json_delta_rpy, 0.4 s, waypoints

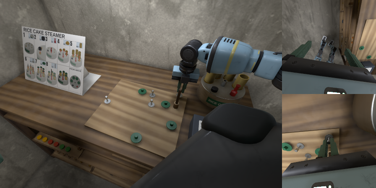R 454 -500 69, 0 0 -100, -77 -64 0, 11. L 376 163 291, 0 0 -100, 28 -96 0, 110. Base. Head -36 45. Camera 170 -48 536, 57 -42 -71, -59 -81 0

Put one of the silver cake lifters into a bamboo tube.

{"right": {"position": {"x": -30.1, "y": -77.6, "z": 123.1}, "rotation": {"roll": 0.0, "pitch": -0.1, "yaw": 0.0}, "grip": 0.06}, "left": {"position": {"x": -0.1, "y": 0.0, "z": 0.0}}, "head": {"pan": 0.1, "tilt": 0.0}}
